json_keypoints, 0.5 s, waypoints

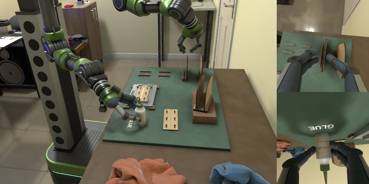R 530 -483 58, 81 7 -59, -8 100 1, 34, tips 0 -26 146, 12 26 147, -12 26 147. L 668 -55 152, -16 39 -91, 99 12 -12, 18, tips 0 18 146, 12 -17 147, -12 -17 147. Base. Camera 737 -1186 561, -24 84 -49, 97 25 -5
{"right": {"points": [433.1, -491.9, 128.1, 532.0, -510.4, 57.3, 527.7, -456.4, 57.9], "thumb": [0.0, -25.5, 145.7], "index": [11.5, 25.7, 147.0], "middle": [-11.5, 25.8, 146.9]}, "left": {"points": [687.0, -101.8, 260.8, 686.6, -52.2, 149.9, 649.2, -56.9, 154.4], "thumb": [0.0, 17.8, 145.5], "index": [11.5, -17.3, 146.6], "middle": [-11.5, -17.2, 146.9]}, "base": [0.0, 0.0, 0.000]}

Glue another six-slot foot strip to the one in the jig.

{"right": {"points": [433.8, -492.2, 127.2, 536.1, -556.4, 55.4, 524.5, -410.8, 57.3], "thumb": [0.0, -74.7, 145.4], "index": [11.5, 73.6, 146.2], "middle": [-11.5, 73.5, 146.0]}, "left": {"points": [687.4, -102.2, 260.6, 686.8, -52.6, 149.7, 649.8, -57.2, 154.3], "thumb": [0.0, 17.8, 145.6], "index": [11.5, -17.8, 146.4], "middle": [-11.5, -17.3, 145.9]}, "base": [0.0, -0.3, 0.000]}
